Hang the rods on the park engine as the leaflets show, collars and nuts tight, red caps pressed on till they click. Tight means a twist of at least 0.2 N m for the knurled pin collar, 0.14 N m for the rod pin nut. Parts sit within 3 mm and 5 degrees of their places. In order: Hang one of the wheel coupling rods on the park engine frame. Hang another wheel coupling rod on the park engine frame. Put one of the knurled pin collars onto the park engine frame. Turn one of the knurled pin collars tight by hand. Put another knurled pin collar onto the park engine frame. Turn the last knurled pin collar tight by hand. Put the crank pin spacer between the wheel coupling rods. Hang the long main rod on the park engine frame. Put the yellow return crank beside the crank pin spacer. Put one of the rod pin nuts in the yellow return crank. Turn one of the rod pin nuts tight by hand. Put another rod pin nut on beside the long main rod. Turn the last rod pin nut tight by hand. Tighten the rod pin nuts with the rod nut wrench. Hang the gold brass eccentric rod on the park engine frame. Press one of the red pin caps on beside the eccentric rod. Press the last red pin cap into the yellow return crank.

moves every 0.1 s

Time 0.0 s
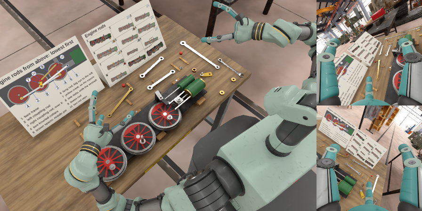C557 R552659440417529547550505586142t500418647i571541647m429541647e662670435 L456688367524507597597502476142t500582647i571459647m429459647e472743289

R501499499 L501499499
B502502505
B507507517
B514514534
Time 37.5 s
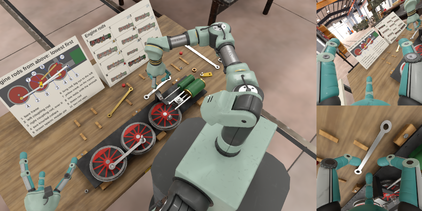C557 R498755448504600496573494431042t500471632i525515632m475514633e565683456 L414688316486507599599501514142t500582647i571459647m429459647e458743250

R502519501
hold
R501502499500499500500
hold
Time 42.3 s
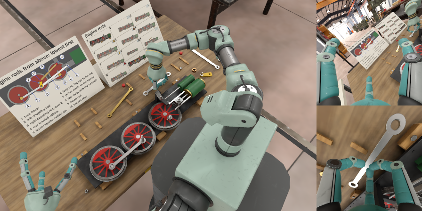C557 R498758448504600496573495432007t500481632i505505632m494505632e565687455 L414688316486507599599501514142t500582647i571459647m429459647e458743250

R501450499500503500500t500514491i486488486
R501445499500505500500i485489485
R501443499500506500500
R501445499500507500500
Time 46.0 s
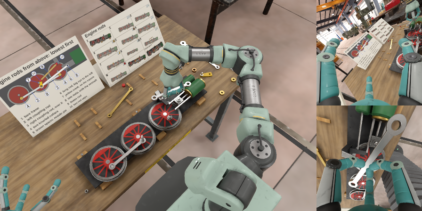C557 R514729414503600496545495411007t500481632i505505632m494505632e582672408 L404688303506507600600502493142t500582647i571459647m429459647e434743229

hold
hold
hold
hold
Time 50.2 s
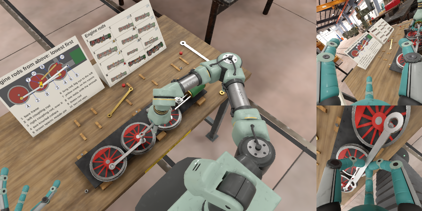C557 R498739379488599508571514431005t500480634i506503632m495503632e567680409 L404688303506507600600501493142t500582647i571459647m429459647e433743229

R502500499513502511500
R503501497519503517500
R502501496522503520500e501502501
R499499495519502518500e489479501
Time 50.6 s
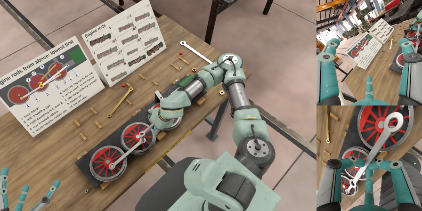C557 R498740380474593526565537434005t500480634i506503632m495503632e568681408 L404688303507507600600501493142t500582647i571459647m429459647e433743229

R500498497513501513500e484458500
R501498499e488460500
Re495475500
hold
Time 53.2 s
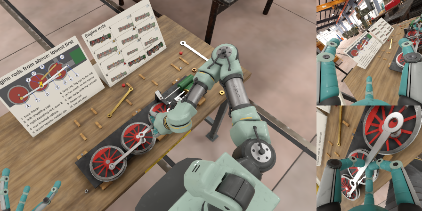C557 R497742380464586537559552438005t500480634i506503632m495503632e562669408 L404690303507507600600501493142t500582647i571459647m429459647e434744228

R501503499 L501503499e499505501
R502503499 L501503499e499505501
R502504499 L501504499e499506501
R501505499 L501505499e499506501
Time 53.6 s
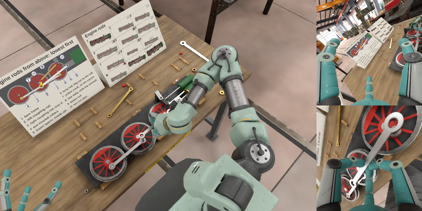C557 R497743380464586537559552438005t500480634i506503632m495503632e562671408 L403692303506507600600501493142t500582647i571459647m429459647e434746228

R501505500 L501505500e499506501
R501505500 L501505500e499506501
R501505500 L501505500e499506501
R501505499 L502505499e500507501
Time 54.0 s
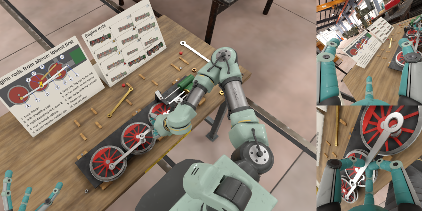C557 R497745380464586537559552438005t500480634i506503632m495503632e562673408 L403694303506507600600501493142t500582647i571459647m429459647e433748228

R501505499 L502505499e500507501
R501505499 L502506499e500507501
R501506499 L501506500e499507501
R501506500i485491486 L501506500e499507501
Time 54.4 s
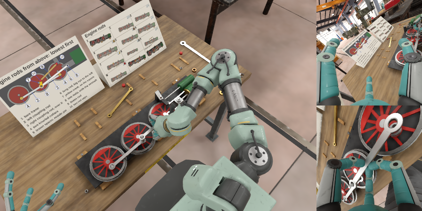C557 R497748380464586537559552438005t500480634i506503632m495503632e562675408 L404696303506507600600501493142t500582647i571459647m429459647e434751228

R501505500 L501505500e499506501
R501505500 L501505499e499506501
R501505499 L501505499e499506501
R501505499 L501505499e500506501
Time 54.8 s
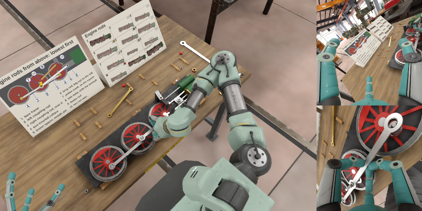C557 R497750380464586537559552438005t500480634i506503632m495503632e562677408 L403698303507507600600501493142t500582647i571459647m429459647e433753228

R501505499 L501504500e500506501
R501504500 L501504500e500505501
R501504500 L502504500e499505501
R501503500 L502504499e499505501
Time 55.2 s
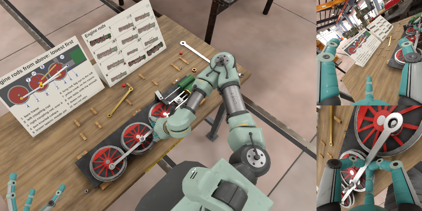C557 R497752380464586537559552438005t500481634i506503632m495503632e562679408 L404700303506507600600501493142t500582647i571459647m429459647e433755229

R501503500 L502503499e499505501
R501503500 L501503499
R501503500
L501502500
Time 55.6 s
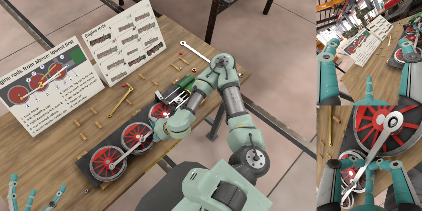C557 R497753380464585537559552438005t500480634i506503632m495503632e562681408 L404701303506507600600501493142t500582647i571459647m429459647e434756229

R501502500e500504500 L501502500e499503501
R501503500
R501499500e500500500 L501498500e500499501
Le500497501
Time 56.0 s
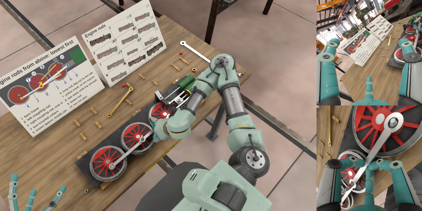C557 R497753380464585537559552438005t500481634i506503632m495503632e562681408 L403702303507507600600501493142t500582647i571459647m429459647e433757229

hold
hold
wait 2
Rt500510492i491494490m509495490
Rt500502496i505502497m495502497
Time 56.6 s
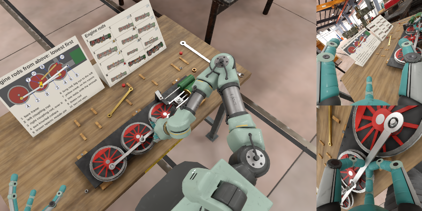C557 R497753380464586537559552438005t500481634i506504631m495503632e562681408 L404701303506507600600501493142t500582647i571459647m429459647e434756229

Rt500495500i516508501m483509501
Rt500493501i518509502m481509502
Rt500493501i516508503m484508503
Rt500497500i509505501m491505501
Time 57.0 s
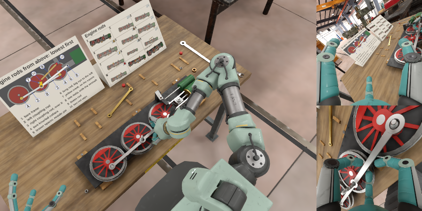C557 R497753380464585537559552438033t500475633i521512632m479511632e562681408 L404701303506507600600501493142t500582647i571459647m429459647e434756229

Ri503501500m498502500
Ri499500500m501500500
hold
Rm502499500
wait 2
R501497499 L501497500
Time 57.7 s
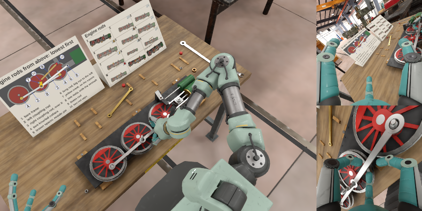C557 R497753380464586537559552438036t500474633i523513632m478513633e562681408 L404701303506507600600501493142t500582647i571459647m429459647e434756229

R501491499e500493500 L501491500e499492500
R501482500e500484500 L501482499e499483500
R501473500e500476500 L501473499e499475500
R501469500e501472500 L502469499e498471501
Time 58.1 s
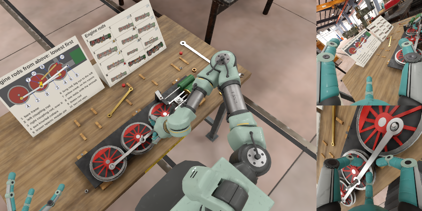C557 R497748380464585537559552438036t500474633i523513632m478512633e563676408 L403697303506507600600501493142t500582647i571459647m429459647e433752228

R501470499e500472500 L502469500e499471501
R501475499e499476500 L502475500e502475501
Re499485500 L501484500e503483501
R501493500
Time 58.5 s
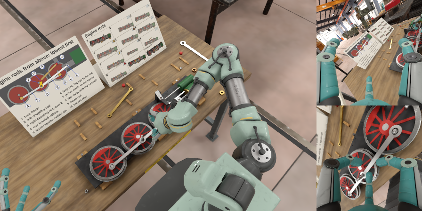C557 R497740380464585537559552438036t500474633i523513632m478512633e562668408 L404689303506507600600502493142t500582647i571459647m429459647e434744228

hold
hold
hold
hold
R500487504t500498500i502501500m498502500
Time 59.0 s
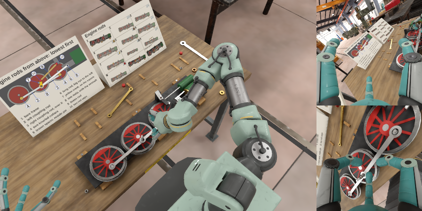C557 R497740380464586537559552438036t500474633i523513632m478512633e562667408 L403688303506507600600501493142t500582647i571459647m429459647e434743229

R499476512500500501500
R497466531501501503500
R495463549502501505500
R494467565503502507500
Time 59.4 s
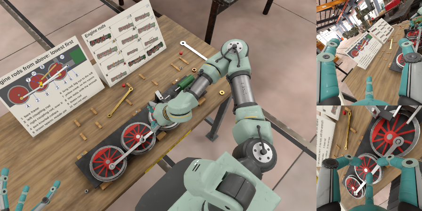C557 R496731388462584538557554438040t500472633i524514632m476514633e571663408 L403688303507507600600501493142t500582647i571459647m429459647e434743229

R494472573504502509500e550498496
R496479578505502511500e547506495
R499484580506502512500e542509494
R503488581506502513500
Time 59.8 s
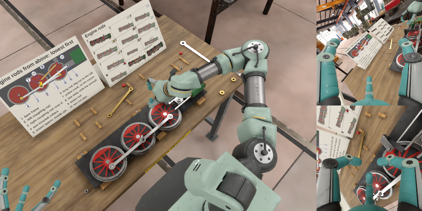C557 R494724409455579542551561439040t500472633i525514632m476514633e587664407 L404688303506507600600501493142t500582647i571459647m429459647e434743229

R507491582505503512500
R512494581504503512500
R517497581504503511500
R524500578502503510500e519513495
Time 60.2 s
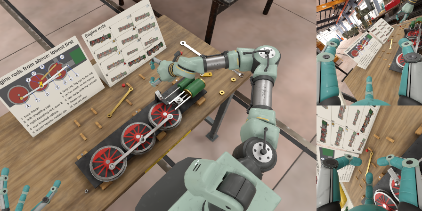C557 R496721440446570547539571441040t500472633i525514632m476514633e597669405 L404688303506507600600501493142t500582647i571459647m429459647e433743229

R531502576501503508500e516509495
R541505570498503506500e514504495
R550507564495504503500
R560509554492504499500
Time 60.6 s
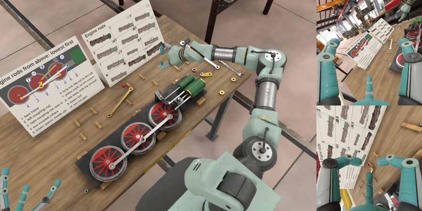C557 R508723463443567548533572438040t500472633i525514632m476514633e603671403 L404688303506507600600501493142t500582647i571459647m429459647e434743229

R566510544490504495500
R572513532487504491500
R574514521485504488500
R576516510484504486500
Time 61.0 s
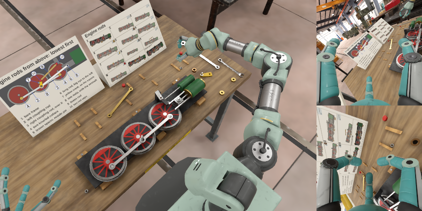C557 R531728476451577541534560428040t500472633i525514632m476514633e607671401 L404688303506507600600502493142t500582647i571459647m429459647e434743229

R577517502484504484500
R577518495483504483500
R577519490483504482500
R576520486483503482500
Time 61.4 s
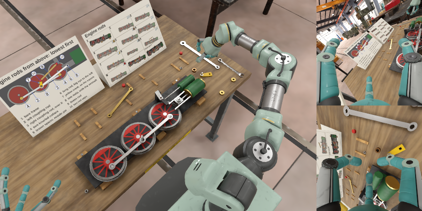C557 R556735476468591527540539417040t500472633i525514632m476514633e611671400 L404688303506507600600502493142t500582647i571459647m429459647e434743229

R575521483484503482500
R573523480485503483500
R572526477486504484500
R569530475487503485500e507504496 Le499499501
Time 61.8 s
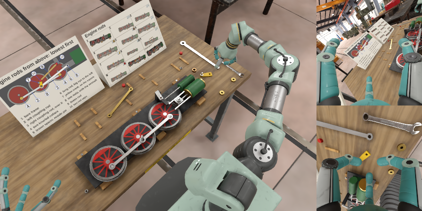C557 R581743470486598511542516411040t500472633i525514632m476514633e613672398 L404688303506507600600502493142t500582647i571459647m429459647e434743229

R563534475489503487500
R549534480493502490500
R533531485495501494500
R517520492
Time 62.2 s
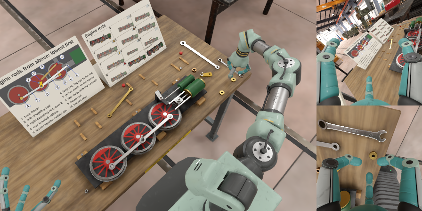C557 R599755463498600501541501409040t500472633i525514632m476514633e616674397 L404688303506507600600502493142t500582647i571459647m429459647e434743229

R507510496
hold
hold
hold
hold
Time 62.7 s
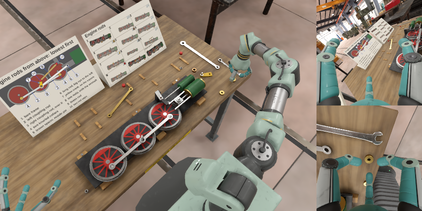C557 R601758462499600500541500409040t500472633i525514632m476514633e615675397 L404688303506507600600502493142t500582647i571459647m429459647e434743229

hold
R500497498
R499497498
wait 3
R499506498
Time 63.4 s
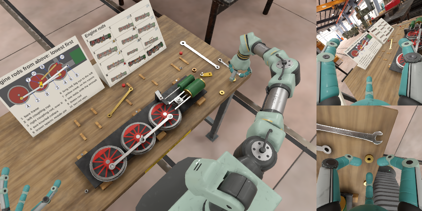C557 R601758462499600500541500409040t500472633i525514632m476514633e616675397 L404688303506507600600502493142t500582647i571459647m429459647e434743229

R499515498
R499522498500501499500
R499522498
R500516498
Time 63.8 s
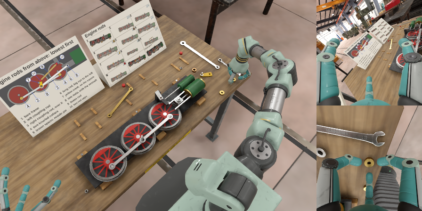C557 R600764462500600500540500408040t500472633i525514632m476514633e613678398 L404688303506507600600502493142t500582647i571459647m429459647e434743229

R500508498501500500500
R500501499
Rt500505500i496498500m504498500
Rt500506500m504497500
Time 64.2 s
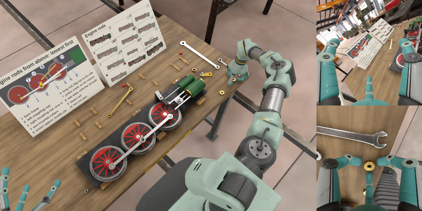C557 R600766462500600500540500408039t500473633i524514632m476514633e613679398 L404688303506507600600502493142t500582647i571459647m429459647e434743229

Ri496498500m504497500
Rt500504500i496498500m504497500
Ri496498500m504497500
Rt500502500i496498500m504498500
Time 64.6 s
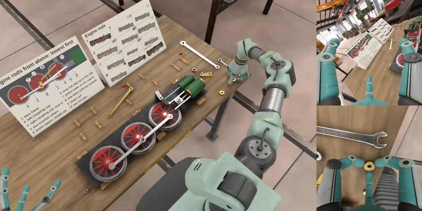C557 R600766462500600500540500408028t500479633i520512632m481511633e613679398 L404688303506507600600502493142t500582647i571459647m429459647e434743229

Rt500503500i496497500m505498500
Rt500504500i496497500m505498500
Rt500499500i500499500m505497500
Rt500501498i497498498m503498498
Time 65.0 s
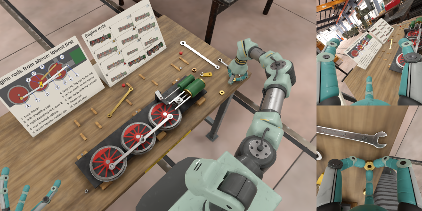C557 R600766462500600500540500408022t500481634i517510633m485509634e613679398 L404688303506507600600502493142t500582647i571459647m429459647e434743229

Rt500504496i493496495m506496495
hold
Ri493497496
Ri494498497
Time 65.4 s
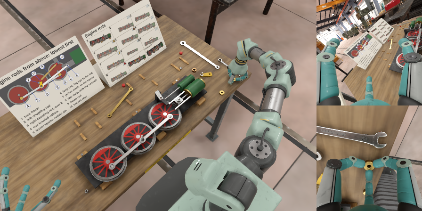C557 R600766462500600500540500408020t500481632i516509632m485508632e613679398 L404688303506507600600502493142t500582647i571459647m429459647e434743229

R500498498
hold
Rt500503499
hold
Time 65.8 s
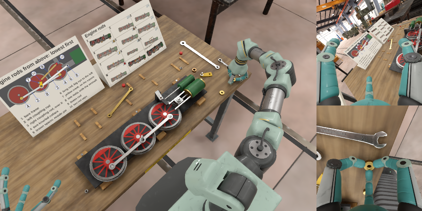C557 R600766462500600500540500408020t500481632i516509632m485508632e613679398 L404688303506507600600502493142t500582647i571459647m429459647e434743229

hold
R500495499
R500491499
R500484499
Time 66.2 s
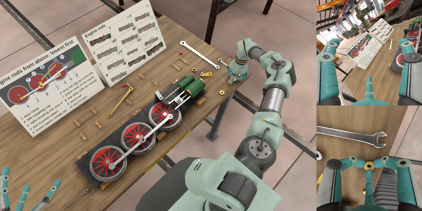C557 R600766462500600500540500408020t500481632i516509632m485508632e613678398 L404688303506507600600502493142t500582647i571459647m429459647e434743229

R499479497501499501500
R492471492504492503500
R485466485508483507500
R475465477515472511500
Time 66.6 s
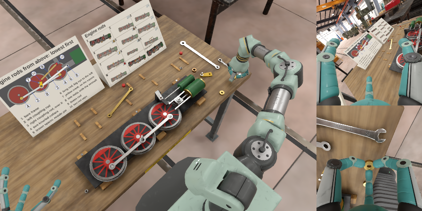C557 R598758461497600504547505412020t500481632i516509632m485508632e620675394 L404688303506507600600501493142t500582647i571459647m429459647e434743229

R468466471522464514500t500505498i493496496m507497496
R463468467529459515500t500505497i492495495m508496495
R460470465533457514500m508496494e551518446
R457472464536456511500t500505497e541520451
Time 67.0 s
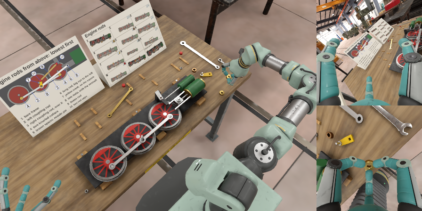C557 R587748452476594526576535444020t500481632i516509632m485508632e639678378 L404688303507507600600502493142t500582647i571459647m429459647e434743229

R455475463538457507500e533519455
R454477462538458501500e525517462
R453478461539459496500
R451479460537459491500
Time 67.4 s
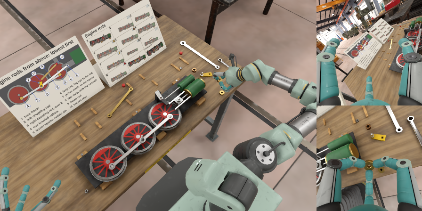C557 R572740441456577546588548504020t500481632i516509632m486508632e648684365 L404688303506507600600502493142t500582647i571459647m429459647e434743229

R450480459535460486500
R449482459532461480500
R449482460529461475500e486489523
R449484461524461470500e477486536
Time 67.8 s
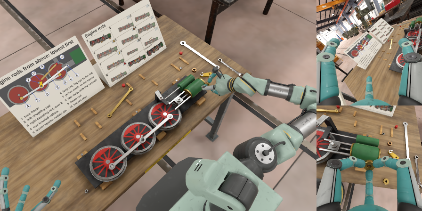C557 R555734428448568551580519556020t500481632i516509632m486508632e648682366 L404688303506507600600501493142t500582647i571459647m429459647e434743229

R449486462519461466500t500504498i493497496m506496496
R450488463513460464500t500503499i494497497m505497497
R451491464508459462500
R452494465502457461500t500504498i494497496m505497496
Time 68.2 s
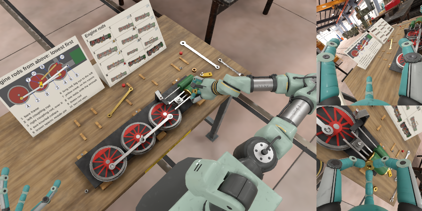C557 R539731416456579542547480586020t500481633i516509632m485508632e634676383 L404688303506507600600502493142t500582647i571459647m429459647e434743229

R452497465497456461500i493497495m506496495
R453501466492455462500t500505497i492496495m507496495e406468554
R454507467488455464500i492496495m508496495e401468545
R457518469485456468500i493497496m507497496e402475534
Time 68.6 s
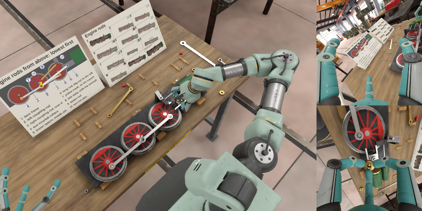C557 R524732405478596520489478597020t500481632i516509632m485508632e606667401 L404688303506507600600501493142t500582647i571459647m429459647e434743229

R460528471484459474500t500504498i494497497m506497497
R470535478487469482500t500503498i495497497m505497497
R482535486492480490500
R493525493t500504498i494497496m506497496
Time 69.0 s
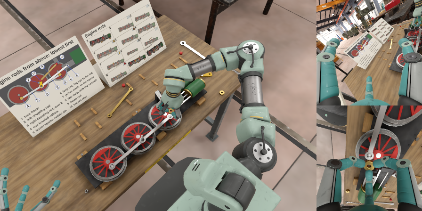C557 R514741397498600501452498588020t500481632i516509632m485508632e581665408 L403688303506507600600501493142t500582647i571459647m429459647e434743229

hold
hold
hold
hold
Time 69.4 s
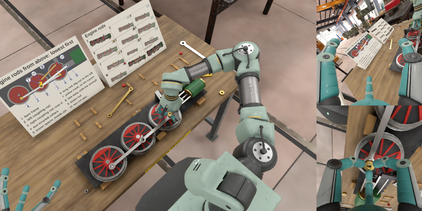C557 R513746396500600499448501585020t500481632i516509632m485508632e579666408 L404688303506507600600501493142t500582647i571459647m429459647e434743228

R500499500
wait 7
R501499500
hold
hold
hold
hold
hold
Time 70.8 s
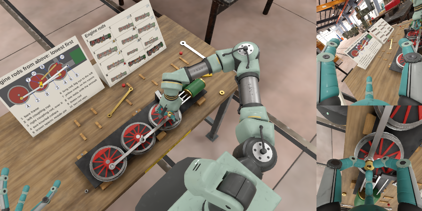C557 R513746397500600499448501585020t500481632i516509632m485508632e579666408 L404688303506507600600501493142t500582647i571459647m429459647e434743229

R502499499t500503498m505497497
R502499499501500500500
R502500499
R501502500
R501503500
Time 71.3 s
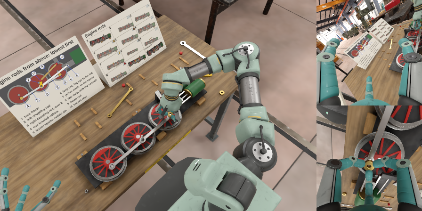C557 R513746396500600500448500585020t500481632i516509632m485508632e579667408 L404688303506507600600501493142t500582647i571459647m429459647e434743229

R501504500
R501504499
R501505499
R501504499
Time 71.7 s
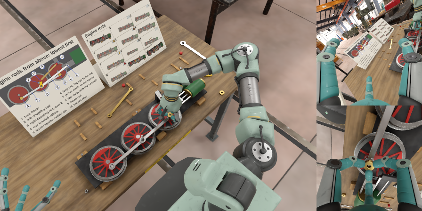C557 R513748397500600500448500585020t500481632i516509632m485508632e579667408 L404688303506507600600501493142t500582647i571459647m429459647e434743229

hold
R501499500t500504499m506497496
Ri493496496m507496496
hold
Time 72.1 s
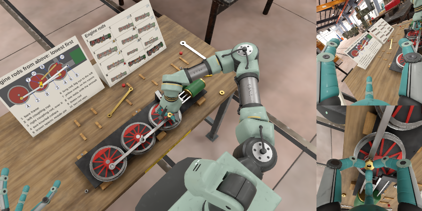C557 R513748397500600500448500585020t500481632i516509632m485508632e579667408 L404688303506507600600501493142t500582647i571459647m429459647e434743229

hold
Rt500504498
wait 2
R502500499500507500500t500503499i495497497m505498497
R502501499500518500500i494496496m506497496
R502501499500536500500t500504498i493496495m507496495
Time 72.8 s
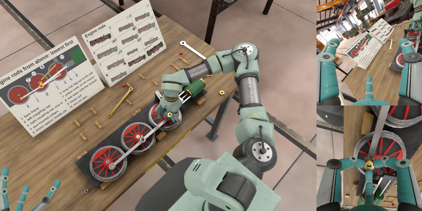C557 R513748397500600500457500590020t500481632i516509632m486508632e579668408 L404688303506507600600501493142t500582647i571459647m429459647e434743229

R502501499500554500500t500505498i491495495m508496495
R502501499500567500500
R501501499500573500500
R501501499501575500500i491496494
